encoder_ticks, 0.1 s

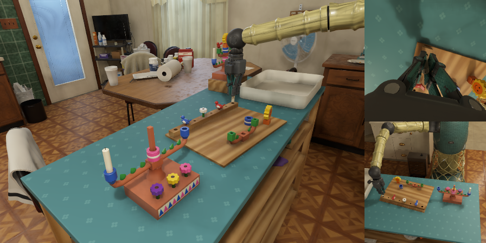R joints 119 47 41 62 -59 -77 -73, 883 -590 92, 1 1 -100, -97 24 -1, 8. Torso joints 556. Camera 503 370 436, 52 -73 -44, -83 -56 -5
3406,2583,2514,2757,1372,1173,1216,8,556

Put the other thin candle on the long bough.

3433,2576,2510,2762,1379,1151,1223,5,556
